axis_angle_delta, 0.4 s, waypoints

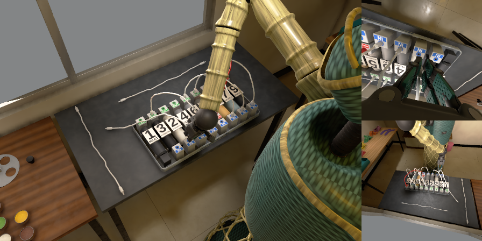R 519 -106 179, 34 -10 -94, 32 95 1, 12. Base. Camera 138 497 1295, 34 -47 -82, -80 -61 2

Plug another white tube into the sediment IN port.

position: 0.1 -1.1 -3.6; rotation: -0.39 -0.82 -0.41 1.2; gripper: 0.0
base: 0.0 0.0 0.0
